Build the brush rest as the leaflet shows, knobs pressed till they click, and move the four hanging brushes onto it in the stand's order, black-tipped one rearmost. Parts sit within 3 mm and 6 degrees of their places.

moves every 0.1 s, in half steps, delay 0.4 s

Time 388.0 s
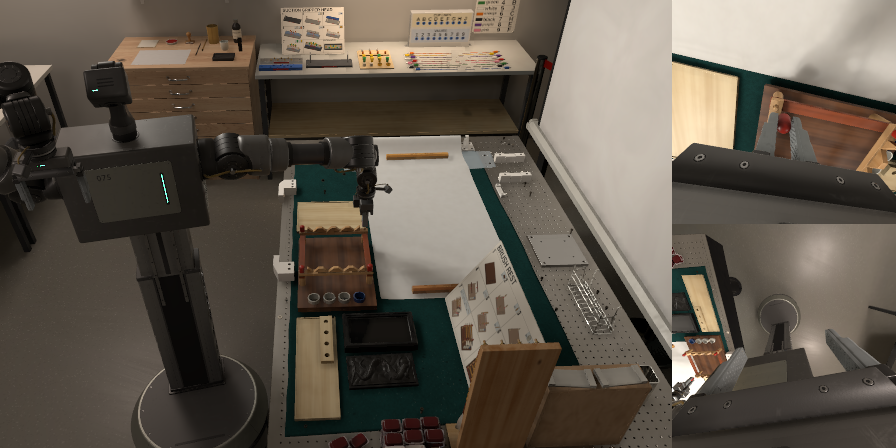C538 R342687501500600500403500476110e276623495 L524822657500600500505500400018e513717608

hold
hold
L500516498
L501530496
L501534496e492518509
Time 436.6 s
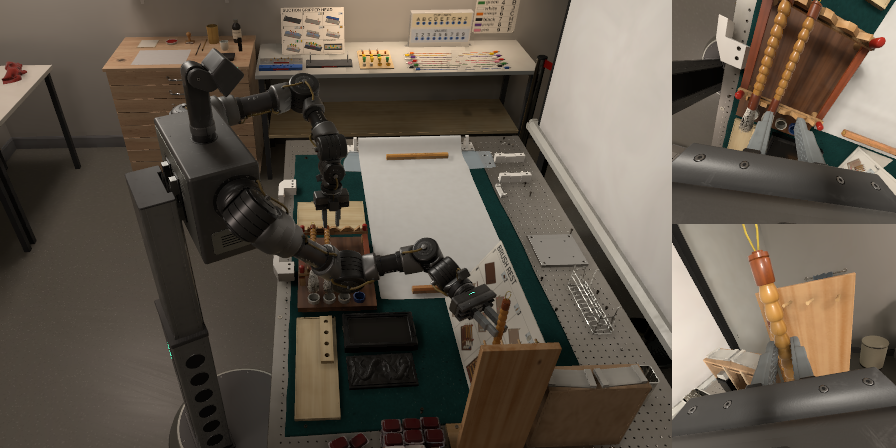C538 R598759474550505413413499450019e504772537 L493789615499600495597502524031e470694667

R425470589462486486500 L516388464497480504500e486410469
R424472591462486484500 L514390464495480503500e483424472
R424472591462486484500 L515390466495480503500e480422469
R424472593460486484500 L515390466496480501500e475416464
R423472594460484486500 L516390464496480501500e476424460
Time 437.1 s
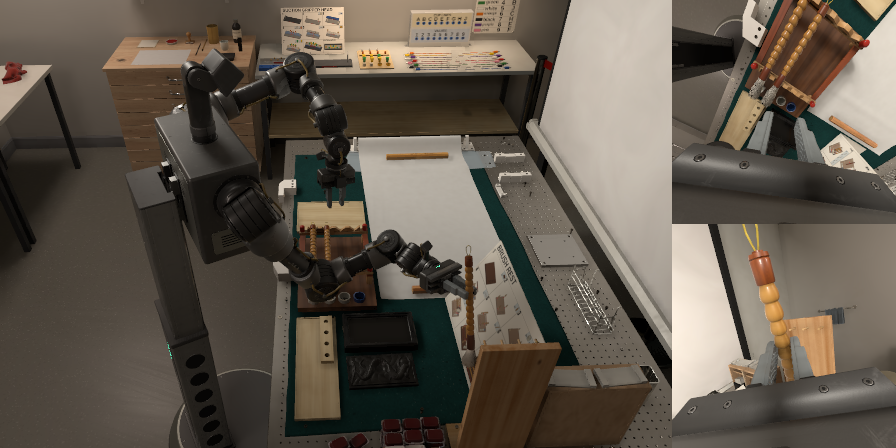C538 R581748495558478422419493442019e483784539 L497762606498600491592505540031e469675663

R424474593462484486500 L516394460495480503500e478438459
R424474593462484486500 L519396457495478503500e476438450
R423474594462486484500 L522404453495476503500e475438444
R421474596460486484500 L521426455495478503500e482456447
R421476596460484484500 L516454462495482503500
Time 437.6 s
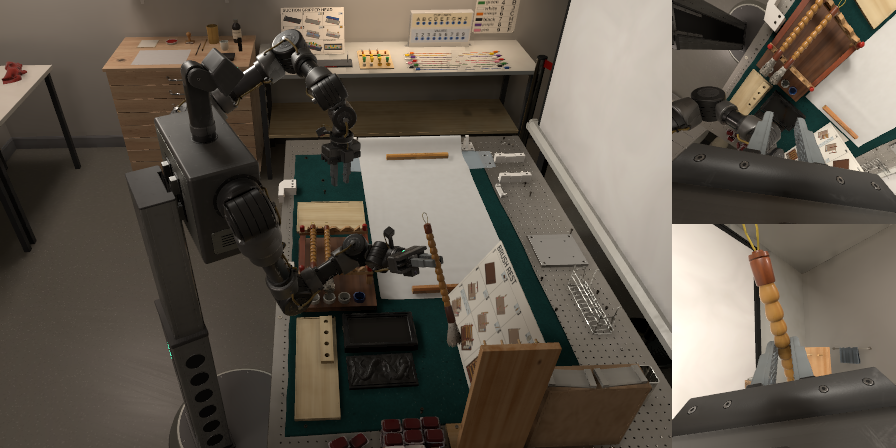C538 R562741517562449440425483436019e463791533 L501735598498599488583508555031e463655655

R421478598462484486500 L511482478
R420476600462484484500 L506494491498496500500
R420476600462484484500
R421478598460484484500
R421480598460484486500
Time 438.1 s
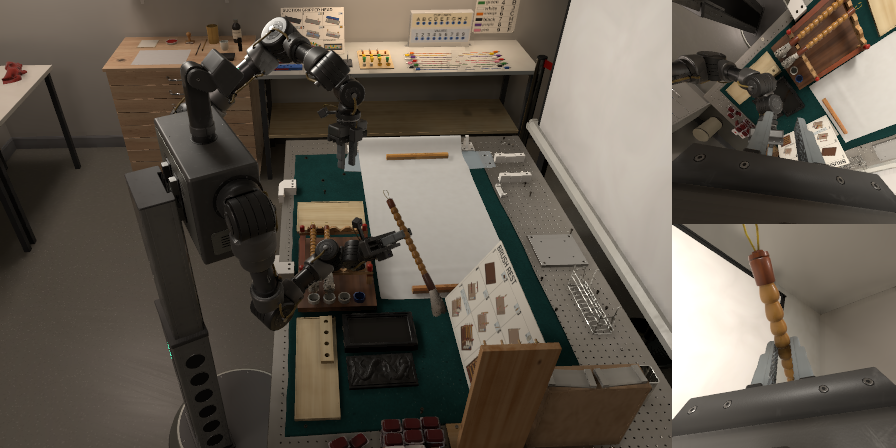C538 R544735539561428466430471434019e452795522 L505715588498599483572513568031e459644642

R419480598460484486500
R419480596462484484500
R419482598462484484500
R421484596462484484500e541494472
R424484593464484486500e541494480
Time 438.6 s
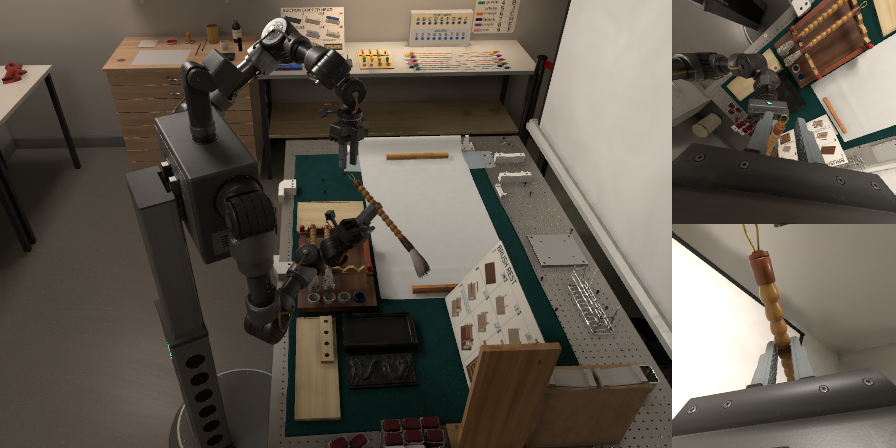C538 R525729563555416498434459437019e450796509 L506715587498598482571514569031e459644642

R438488575470488488500
R454492556477490491500
R473498531
hold
R497500504
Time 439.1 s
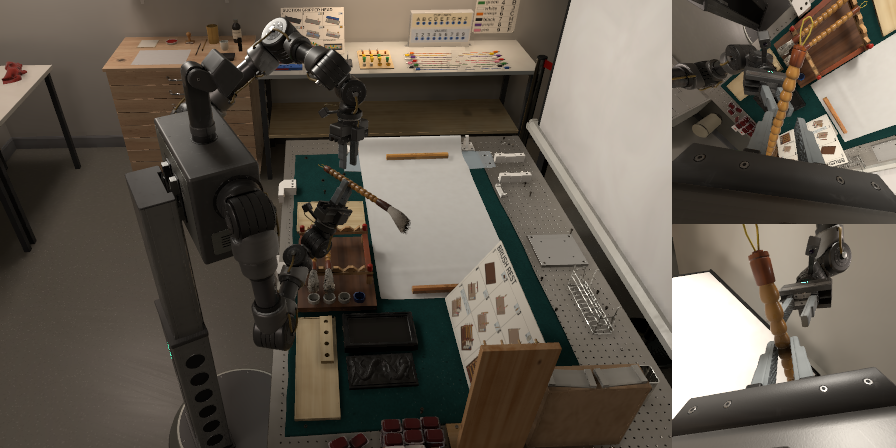C538 R506724585543415529437448443019e457795502 L506715586498598482571514569031e460644642

R500500502498500498500
hold
hold
hold
L498514498502498500500
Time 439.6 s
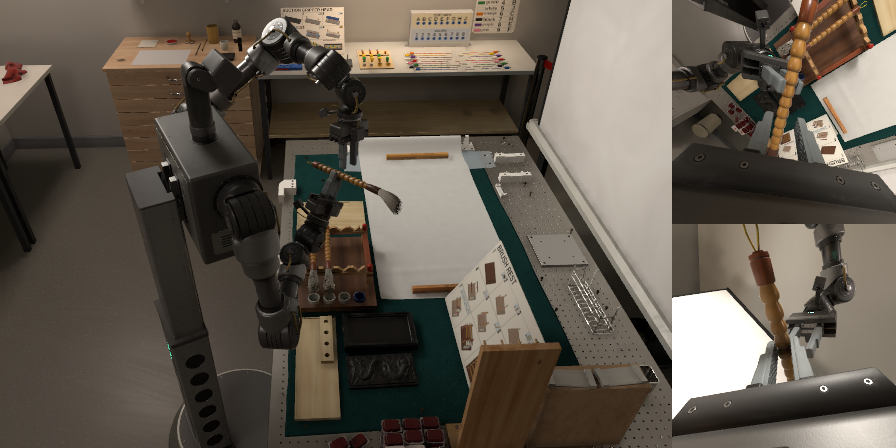C538 R499723592539417539437445445019e459795502 L506715586498598482571514569031e460644642

L497530493
L498546491504500503500
L498550491
L500544492
L499534494
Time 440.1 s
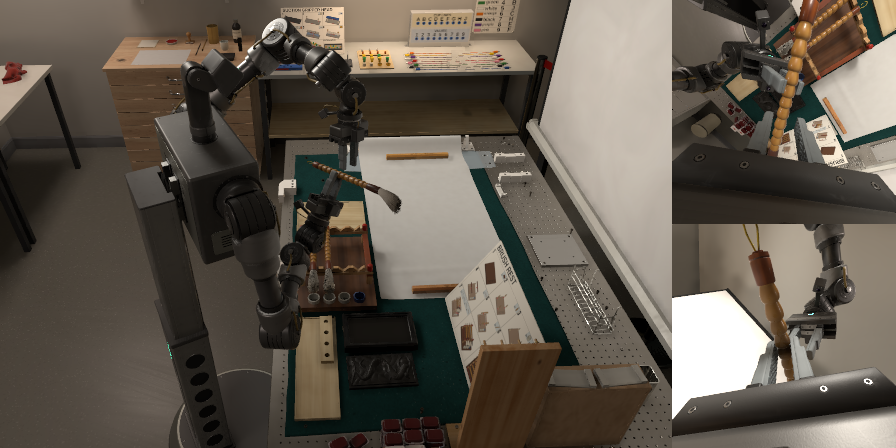C538 R499723592538416539437445445019e460795502 L506716586498599483571513570031e460644642

L498518498
L498508500
hold
hold
hold
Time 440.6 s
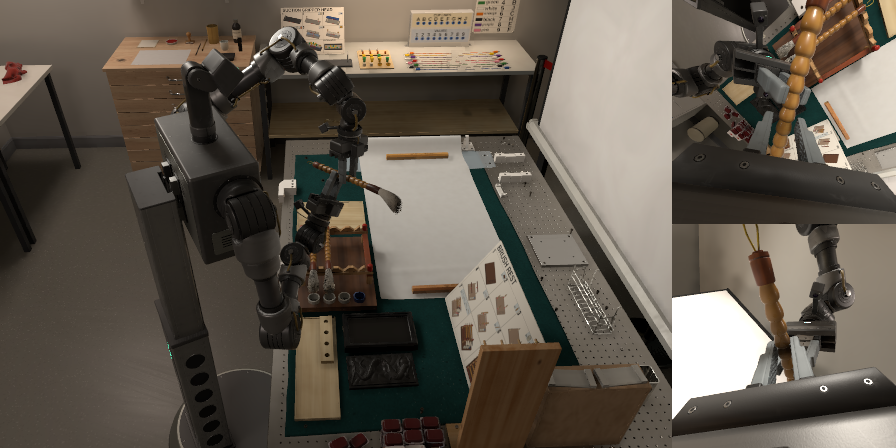C538 R499723592538416539437445445019e460795502 L506726584497599484571513570031e464650641

L500500500500500500469
hold
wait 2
L498498500
hold
hold
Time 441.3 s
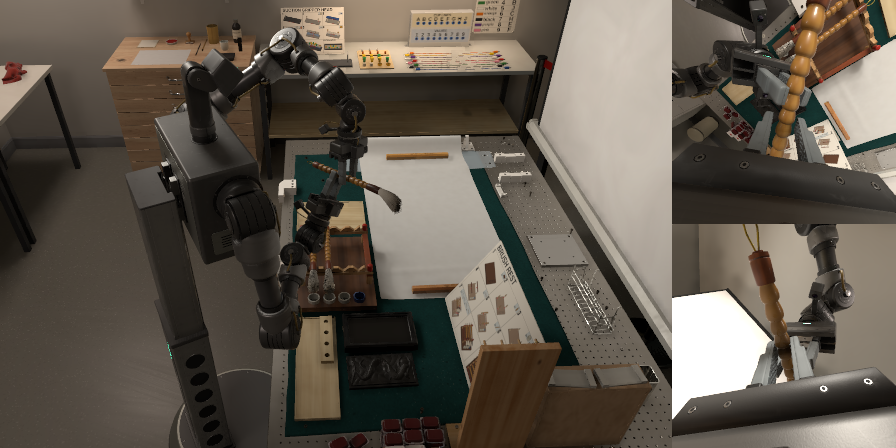C538 R499723592538416539437445445019e460795502 L506727584497599484571513570026e465651642

hold
R500500500500500502510
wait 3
L500500500
hold
hold
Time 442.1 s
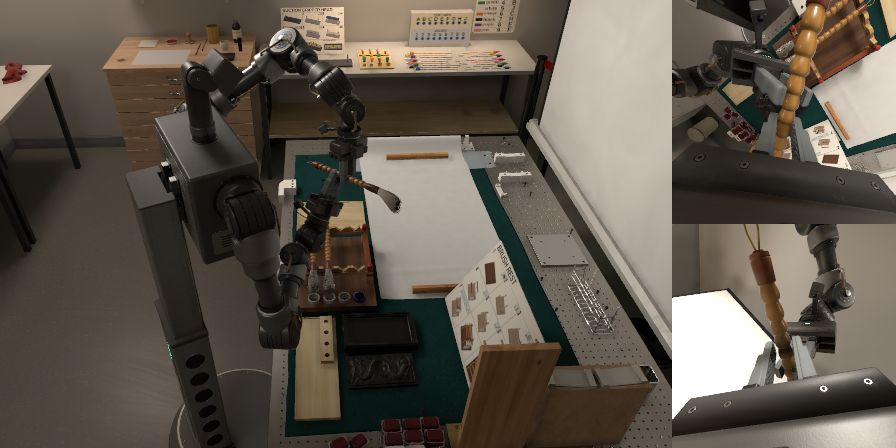C538 R499723592539417539437445446029e459795502 L506727584497599484571513570019e465651642

R490522490
R484542476
R493554456504502501500
R514550440510504502500 L500500500
R542542423515506505500 L501508513
R567532414519506508500 L504516529
R582522409521508508500 L508528549500502500500
